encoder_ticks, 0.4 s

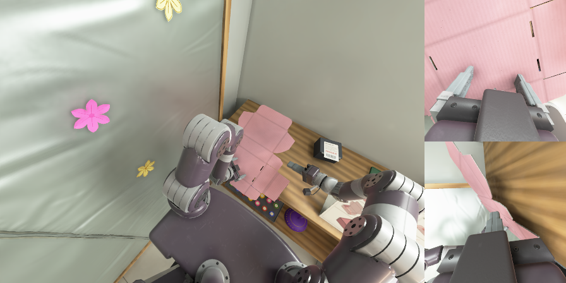R joints 8 63 23 78 -92 -66 95, 513 -45 896, 20 90 -39, 13 -42 -90, 0. L joints 4 39 85 75 -12 -68 -27, 390 166 782, 75 -15 -64, -41 -86 -29, 94. Torso joints 763. Base. Head 39 56. Camera -5 44 1627, 43 35 -83, 63 -78 0
2137,2768,2305,2935,1001,1291,3126,0,2088,2490,3010,2897,1912,1277,1740,94,763,0,0,2048,2492,2688

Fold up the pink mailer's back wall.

2112,2823,2232,2955,1028,1272,3138,0,1970,2559,2993,2876,2094,1193,1741,94,761,0,0,2048,2492,2688
